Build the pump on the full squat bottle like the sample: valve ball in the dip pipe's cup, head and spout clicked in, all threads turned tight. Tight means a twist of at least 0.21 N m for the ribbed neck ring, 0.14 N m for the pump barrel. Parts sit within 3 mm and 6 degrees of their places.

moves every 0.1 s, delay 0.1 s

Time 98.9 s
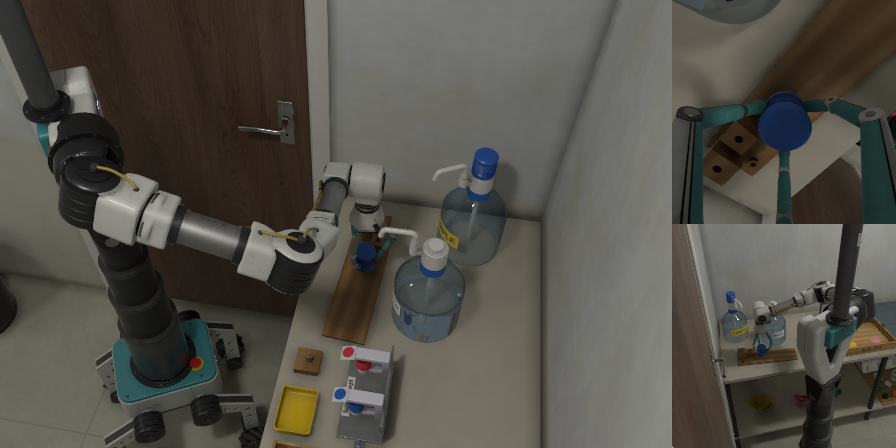C550 R520863529500600501400500503050t500470699i527516699m472517699e479763451

R530431499500504500500e509465501
R532430496499504500500e508466503
R533431493499504500500e507467504
R533431490499504500500e505468503
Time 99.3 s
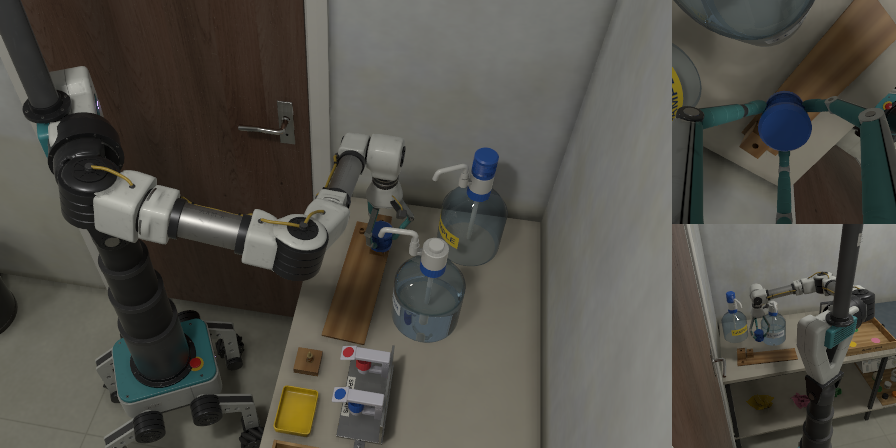C550 R531840528500600501400500508050t500470699i527516699m472516699e482751451

R533432487500504500500e505469504
R532432484500504500500e503469502
R531433480500505500500e503471503
R529433475499505500500e501471501
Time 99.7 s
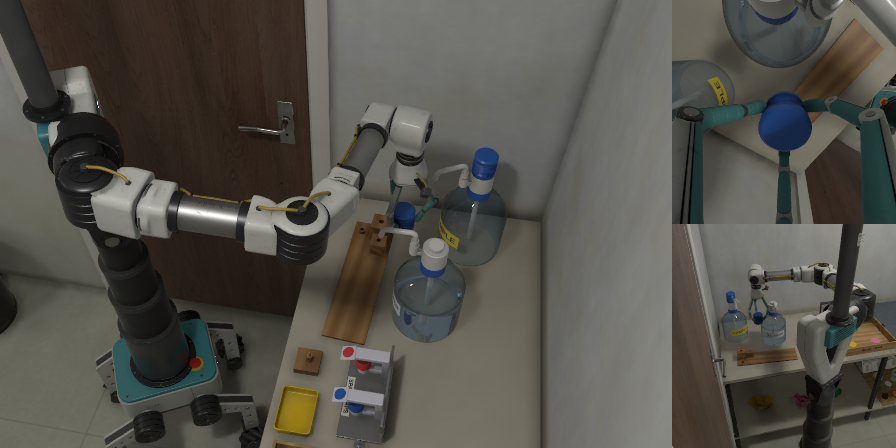C550 R543817524500600501401500512050t500470699i527516699m472516699e484740451

R527435470499504500500e500471498
R524438463499504500500e498472494
R522442456500504500500e498474491
R517455451500504500500e497481485
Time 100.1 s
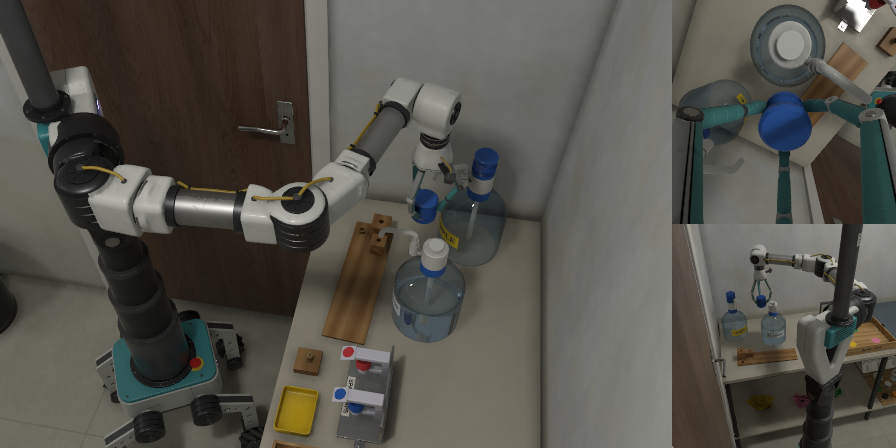C550 R551798515500600500401500517050t500470699i527516699m472516699e484730450

R512475449e494490478
R506497457499502500500
R502515471499502500500
R499520487
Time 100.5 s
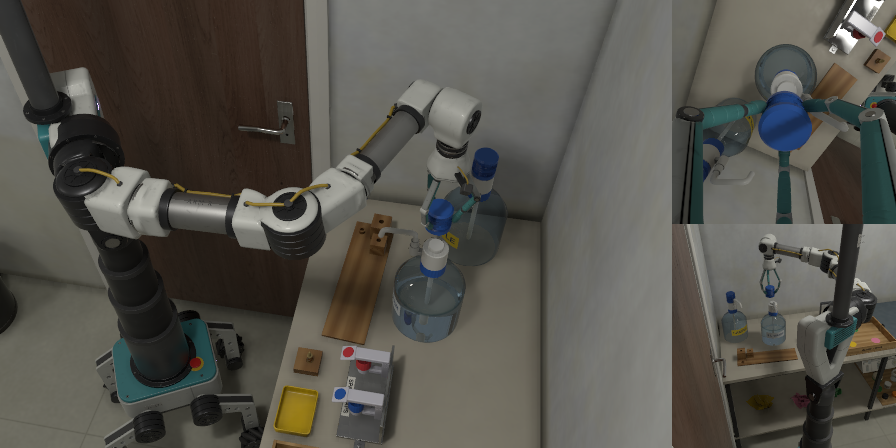C550 R557788496500600500402500521050t500470699i527516699m472516699e482725443

R498514497
hold
hold
hold
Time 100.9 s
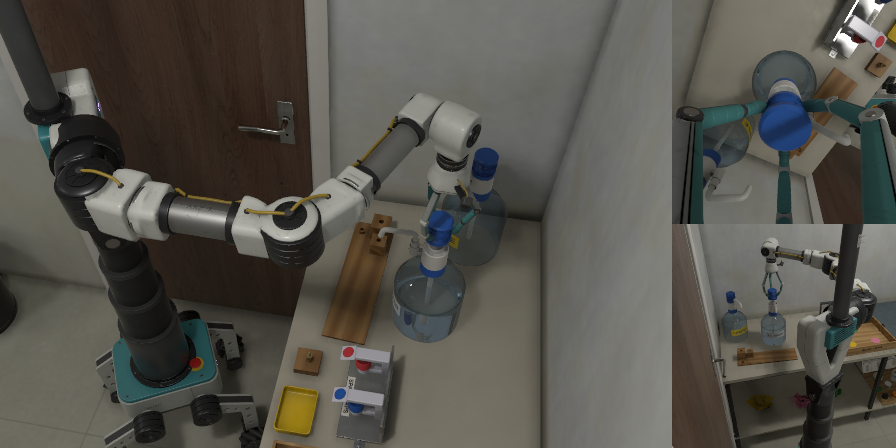C550 R557793494500600500402500522050t500470699i527516699m472516699e482728441

R499506500501500500500t500529491i461479484m538477484
R499513500t500531490i459477483m541475482
R499518500t500531490i458476482
R498518500501500500500m542475481
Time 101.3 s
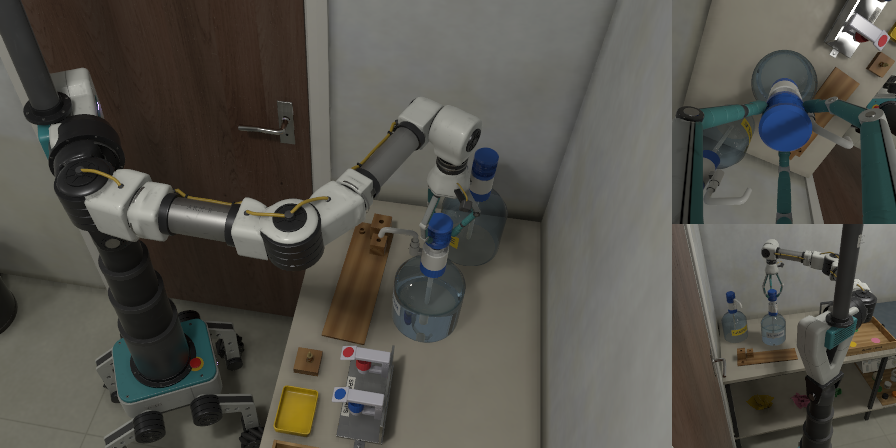C550 R557796494500600501402499522049t500471698i527517699m472516699e482729440

R498515501
R498513501
R498511501m542475482
R498511501
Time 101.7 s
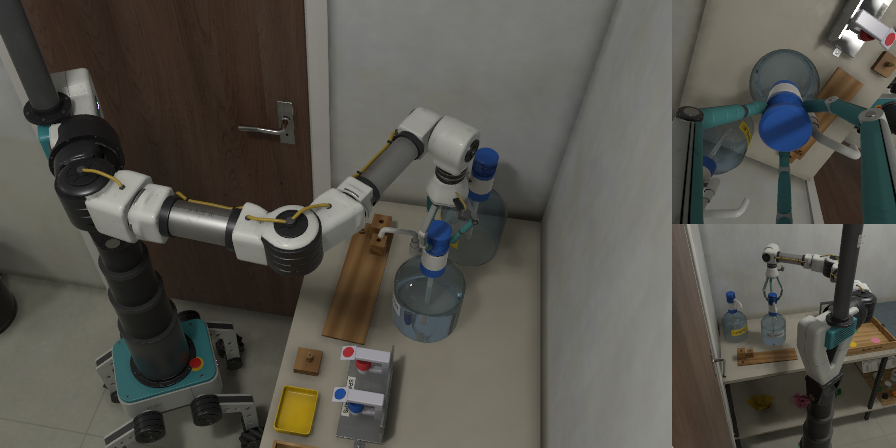C550 R557801494500600502402499522049t500470698i527516699m473517699e482732440

R498514501
R499517501
R499520501
R499522501t500532490i459476483m541476483
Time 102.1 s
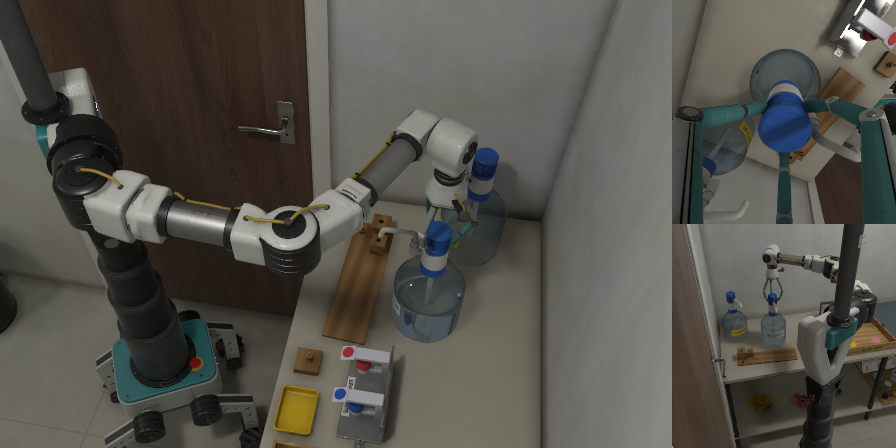C550 R557802494501600502402500522049t500471698i527516698m472517699e482733440

R499520501
hold
R498513501
R498506501
